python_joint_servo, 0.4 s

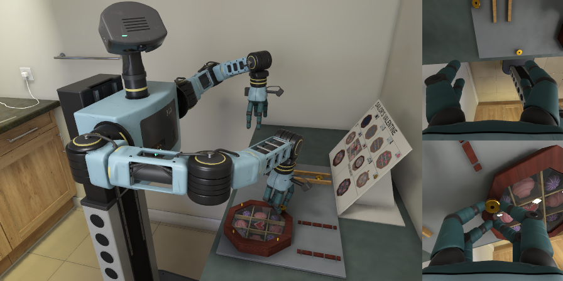R joints 87 0 -97 71 -85 82 2, 451 78 64, -8 3 -100, -36 -93 0, 19, tips 18 -18 131, 19 17 130, -19 6 128, -19 -6 128. L joints 108 94 -85 130 -76 108 -52, 321 360 224, 0 0 -100, 0 -100 0, 106, tips 19 61 131, 19 -61 131, -19 -61 131, -19 61 131. Torso joints 691. Base. Camera 544 -682 662, -33 83 -44, 94 35 -4
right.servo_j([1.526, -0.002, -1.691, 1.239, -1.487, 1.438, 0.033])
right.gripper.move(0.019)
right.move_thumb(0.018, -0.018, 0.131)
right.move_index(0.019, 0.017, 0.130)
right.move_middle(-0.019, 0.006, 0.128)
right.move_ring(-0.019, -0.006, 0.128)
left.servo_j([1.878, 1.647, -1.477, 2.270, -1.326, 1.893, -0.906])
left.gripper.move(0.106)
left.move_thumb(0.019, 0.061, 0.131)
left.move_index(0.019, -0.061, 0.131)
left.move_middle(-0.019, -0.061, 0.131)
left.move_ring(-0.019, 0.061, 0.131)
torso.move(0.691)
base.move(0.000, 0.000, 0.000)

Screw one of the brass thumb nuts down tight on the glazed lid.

right.servo_j([1.540, 0.007, -1.707, 1.261, -1.515, 1.355, 1.055])
right.gripper.move(0.004)
right.move_thumb(0.018, -0.008, 0.127)
right.move_index(0.019, 0.001, 0.124)
right.move_middle(-0.019, -0.001, 0.125)
right.move_ring(-0.019, 0.000, 0.125)
left.servo_j([1.879, 1.647, -1.476, 2.271, -1.325, 1.893, -0.905])
base.move(0.000, 0.000, -0.001)
